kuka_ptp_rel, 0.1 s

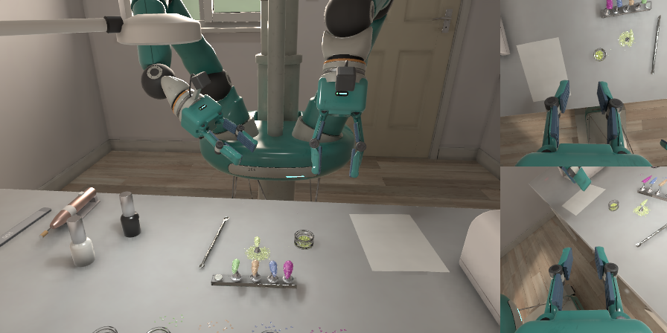R joints 0 28 112 72 37 70, 546 -42 89, 37 79 -49, 79 -55 -28, 35. L joints -14 42 67 -25 57 -167, 656 121 107, 35 -5 -94, -15 -99 -1, 44. Torso joints 353. Camera 1162 48 331, -91 -11 -41, -11 99 -2

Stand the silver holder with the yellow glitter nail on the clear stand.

R: PTP_REL {A1 -3.40, A2 0.76, A3 -1.06, A4 -3.16, A5 -8.31, A6 8.20}
R: GRIP(35.1)
L: PTP_REL {A1 0.16, A2 -1.31, A3 1.41, A4 0.01, A5 -0.17, A6 -0.11}
